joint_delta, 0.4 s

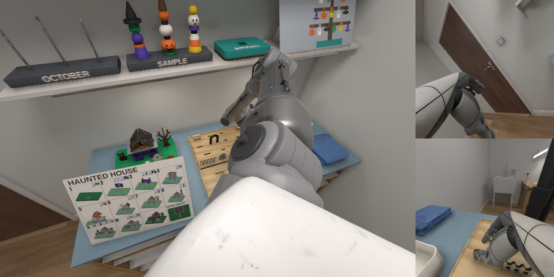R joints 39 87 -102 84 104 -76 -132, 164 -749 896, -37 -44 -82, -77 63 1, 8, tips 16 34 134, 17 68 135, 7 47 80, -11 43 71. L joints -10 52 -20 132 -7 -50 57, 520 353 1042, 46 0 -89, -89 1 -46, 104, tips 9 10 133, 25 -112 135, 6 -113 135, -11 -113 131. Torso joints 871. Base. Head -58 47. Camera 95 -69 1570, 36 -58 -73, -85 -53 0

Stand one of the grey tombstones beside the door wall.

R475457505452504516493500t500500500i500500500m500500500r500500500 B500500500
